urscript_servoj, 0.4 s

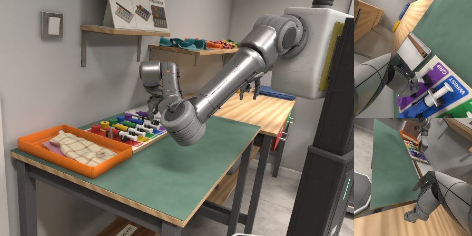R joints 98 80 -143 129 -33 0 99, 408 -222 130, 0 0 -100, 34 94 0, 47, tips 12 8 134, 16 94 136, 7 47 81, -11 43 71. L joints 7 46 -12 124 60 -72 -39, 532 303 63, 26 9 -96, -34 94 0, 8, tips 16 -33 134, 17 -66 135, 7 -49 68, -11 -47 60. Torso joints 758. Base. Camera -400 1083 434, 68 -68 -29, -68 -73 11
servoj([1.7120, 1.4010, -2.4988, 2.2597, -0.5714, 0.0085, 1.7319]) # right
rq_move(141) # right
set_thumb([0.012, 0.008, 0.134]) # right
set_index([0.016, 0.094, 0.136]) # right
set_middle([0.007, 0.047, 0.081]) # right
set_ring([-0.011, 0.043, 0.071]) # right
servoj([0.1211, 0.8024, -0.2143, 2.1619, 1.0496, -1.2507, -0.6849]) # left
rq_move(236) # left
set_thumb([0.016, -0.033, 0.134]) # left
set_index([0.017, -0.066, 0.135]) # left
set_middle([0.007, -0.049, 0.068]) # left
set_ring([-0.011, -0.047, 0.060]) # left
set_torso([0.758])
set_base([0.000, 0.000, 0.0000])

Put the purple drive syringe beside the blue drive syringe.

set_index([0.016, 0.093, 0.136]) # right
set_middle([0.007, 0.047, 0.080]) # right
set_ring([-0.011, 0.043, 0.072]) # right
servoj([0.1039, 0.7900, -0.2211, 2.1763, 0.9954, -1.2351, -0.6718]) # left
rq_move(255) # left
set_thumb([0.016, -0.046, 0.130]) # left
set_index([0.018, -0.053, 0.131]) # left
set_middle([0.007, -0.049, 0.067]) # left
set_ring([-0.011, -0.046, 0.060]) # left
set_base([0.000, 0.000, -0.0004])
